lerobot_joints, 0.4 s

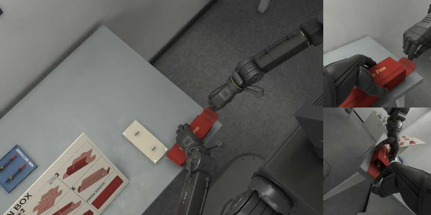R joints 48 52 -92 114 57 -27 -21, 365 -75 19, 15 10 -98, 10 99 11, 2, tips 12 28 104, 13 48 105, 5 37 61, -8 33 54, -18 33 48. L joints 7 44 -58 126 -2 -53 78, 354 58 33, 2 -41 -91, -100 7 -5, 59, tips 13 -5 105, 18 -77 105, 4 -76 105, -10 -74 103, -23 -73 92. Torso joints 784. Base. Camera 162 405 1467, 23 -23 -95, -74 -68 -1
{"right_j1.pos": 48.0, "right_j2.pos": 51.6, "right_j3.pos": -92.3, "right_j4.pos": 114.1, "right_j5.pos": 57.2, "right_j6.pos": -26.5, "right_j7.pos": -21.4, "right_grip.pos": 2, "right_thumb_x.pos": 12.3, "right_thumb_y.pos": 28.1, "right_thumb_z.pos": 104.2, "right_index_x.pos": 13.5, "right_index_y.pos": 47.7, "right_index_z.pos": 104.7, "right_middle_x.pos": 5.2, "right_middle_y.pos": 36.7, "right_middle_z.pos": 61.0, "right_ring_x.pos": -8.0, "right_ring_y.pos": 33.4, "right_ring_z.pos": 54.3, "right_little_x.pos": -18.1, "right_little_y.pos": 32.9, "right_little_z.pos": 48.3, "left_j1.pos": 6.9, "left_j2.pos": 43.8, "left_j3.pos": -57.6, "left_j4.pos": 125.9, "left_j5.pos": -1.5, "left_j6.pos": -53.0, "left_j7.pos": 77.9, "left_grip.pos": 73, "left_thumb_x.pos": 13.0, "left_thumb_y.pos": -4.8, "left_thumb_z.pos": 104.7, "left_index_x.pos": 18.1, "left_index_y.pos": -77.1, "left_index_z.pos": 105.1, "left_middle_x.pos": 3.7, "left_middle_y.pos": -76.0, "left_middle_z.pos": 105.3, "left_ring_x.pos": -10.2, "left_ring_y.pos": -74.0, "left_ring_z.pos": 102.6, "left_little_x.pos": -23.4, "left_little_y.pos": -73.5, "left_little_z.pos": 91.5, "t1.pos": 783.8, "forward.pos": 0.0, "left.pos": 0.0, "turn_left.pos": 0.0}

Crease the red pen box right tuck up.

{"right_j1.pos": 47.2, "right_j2.pos": 49.5, "right_j3.pos": -91.1, "right_j4.pos": 114.1, "right_j5.pos": 54.9, "right_j6.pos": -28.1, "right_j7.pos": -18.6, "right_grip.pos": 3, "right_thumb_x.pos": 12.5, "right_thumb_y.pos": 28.7, "right_thumb_z.pos": 104.2, "right_index_x.pos": 12.8, "right_index_y.pos": 51.5, "right_index_z.pos": 105.1, "right_middle_x.pos": 5.2, "right_middle_y.pos": 36.7, "right_middle_z.pos": 62.4, "right_ring_x.pos": -8.0, "right_ring_y.pos": 33.2, "right_ring_z.pos": 54.7, "right_little_x.pos": -17.9, "right_little_y.pos": 32.9, "right_little_z.pos": 48.6, "left_j1.pos": 6.8, "left_j2.pos": 43.8, "left_j3.pos": -57.6, "left_j4.pos": 125.8, "left_j5.pos": -1.5, "left_j6.pos": -52.9, "left_j7.pos": 77.9, "left_grip.pos": 55, "left_thumb_x.pos": 13.1, "left_thumb_y.pos": -18.8, "left_thumb_z.pos": 104.3, "left_index_x.pos": 17.4, "left_index_y.pos": -70.0, "left_index_z.pos": 105.5, "left_middle_x.pos": 3.0, "left_middle_y.pos": -72.9, "left_middle_z.pos": 105.2, "left_ring_x.pos": -10.1, "left_ring_y.pos": -71.4, "left_ring_z.pos": 102.6, "left_little_x.pos": -23.4, "left_little_y.pos": -72.7, "left_little_z.pos": 91.6, "t1.pos": 783.7, "forward.pos": 0.1, "left.pos": -0.1, "turn_left.pos": 0.0}
